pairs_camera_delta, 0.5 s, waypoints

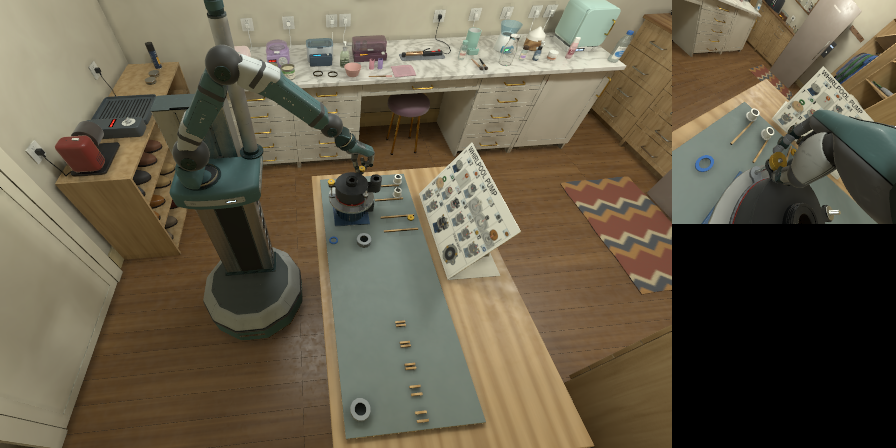R 99 -212 1256, 1 62 78, 100 -8 5, 8, tips 7 30 125, 23 61 126, 6 45 69. Base. Camera 1921, 0 -63 -78

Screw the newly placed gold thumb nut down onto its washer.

position x=+0 y=+0 z=+0 grip=+5 thumb thumb_x=-4 thumb_y=-3 thumb_z=-1 index index_x=+5 index_y=+3 index_z=-1 middle middle_x=+0 middle_y=+0 middle_z=-1 | base forward=+0 left=+0 turn_left=+0.0
